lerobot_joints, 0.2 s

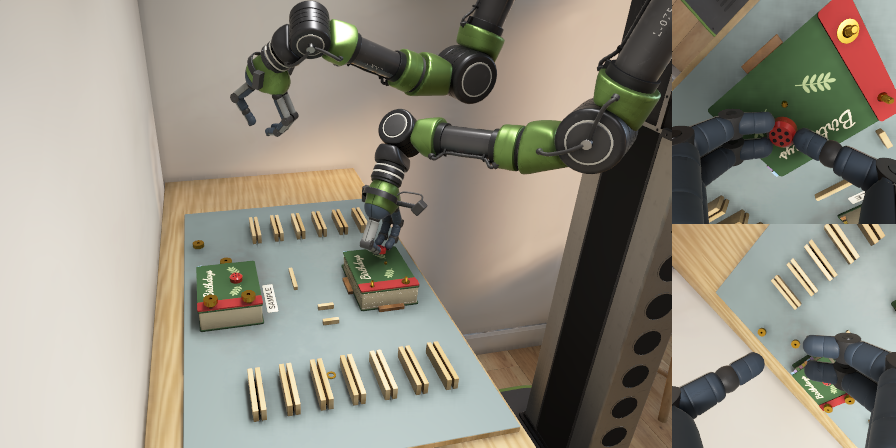R joints -8 14 100 143 76 40, 619 -238 1101, 14 -17 -98, -79 58 -21, 30, tips 0 -24 129, 12 23 131, -12 23 131. L joints -49 9 75 140 89 98, 415 -53 898, 0 1 -100, 69 72 1, 14, tips 0 16 128, 12 -16 131, -12 -16 130. Torso joints 817. Base. Camera 726 867 1484, -21 -85 -48, -97 23 1
{"right_j1.pos": -7.8, "right_j2.pos": 13.6, "right_j3.pos": 99.9, "right_j4.pos": 143.2, "right_j5.pos": 75.7, "right_j6.pos": 40.1, "right_grip.pos": 24, "right_thumb_x.pos": 0.0, "right_thumb_y.pos": -23.9, "right_thumb_z.pos": 129.4, "right_index_x.pos": 11.5, "right_index_y.pos": 22.7, "right_index_z.pos": 130.6, "right_middle_x.pos": -11.5, "right_middle_y.pos": 23.1, "right_middle_z.pos": 130.9, "left_j1.pos": -49.1, "left_j2.pos": 8.9, "left_j3.pos": 75.2, "left_j4.pos": 139.6, "left_j5.pos": 88.9, "left_j6.pos": 97.7, "left_grip.pos": 11, "left_thumb_x.pos": 0.0, "left_thumb_y.pos": 15.8, "left_thumb_z.pos": 128.5, "left_index_x.pos": 11.5, "left_index_y.pos": -15.7, "left_index_z.pos": 130.5, "left_middle_x.pos": -11.5, "left_middle_y.pos": -15.8, "left_middle_z.pos": 130.4, "t1.pos": 816.7, "forward.pos": 0.0, "left.pos": 0.0, "turn_left.pos": 0.0}

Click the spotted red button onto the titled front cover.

{"right_j1.pos": -7.8, "right_j2.pos": 13.6, "right_j3.pos": 99.9, "right_j4.pos": 143.2, "right_j5.pos": 75.7, "right_j6.pos": 40.1, "right_grip.pos": 24, "right_thumb_x.pos": 0.0, "right_thumb_y.pos": -24.0, "right_thumb_z.pos": 129.3, "right_index_x.pos": 11.5, "right_index_y.pos": 22.8, "right_index_z.pos": 130.5, "right_middle_x.pos": -11.5, "right_middle_y.pos": 23.2, "right_middle_z.pos": 130.9, "left_j1.pos": -49.0, "left_j2.pos": 8.8, "left_j3.pos": 75.3, "left_j4.pos": 139.6, "left_j5.pos": 88.8, "left_j6.pos": 97.7, "left_grip.pos": 0, "left_thumb_x.pos": 0.0, "left_thumb_y.pos": 12.5, "left_thumb_z.pos": 127.2, "left_index_x.pos": 11.5, "left_index_y.pos": -11.8, "left_index_z.pos": 128.3, "left_middle_x.pos": -11.5, "left_middle_y.pos": -11.0, "left_middle_z.pos": 128.3, "t1.pos": 816.7, "forward.pos": 0.2, "left.pos": 0.1, "turn_left.pos": 0.0}
